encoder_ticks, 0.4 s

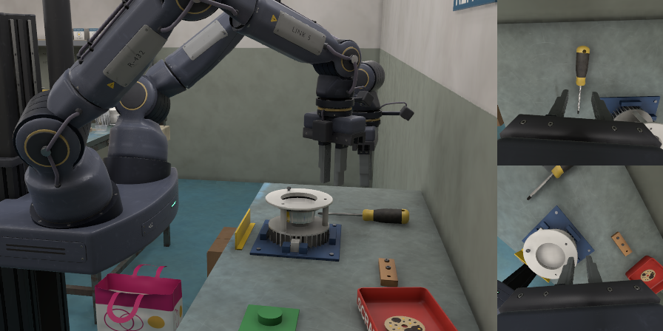R joints -16 49 14 77 -31 67 -13, 522 -17 147, 0 0 -100, 82 -58 0, 22. L joints -1 50 8 73 -31 60 15, 593 172 99, 5 0 -100, -12 -99 0, 44. Torso joints 505. Base. Camera 543 -1013 415, -17 95 -24, 98 18 0
1861,2602,2206,2929,1698,2815,1901,22,2038,2613,2141,2877,1700,2734,2215,44,505,0,0,2048

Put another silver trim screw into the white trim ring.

1952,2673,2191,2762,1692,2862,1751,22,2038,2613,2141,2877,1700,2734,2215,44,505,0,0,2048
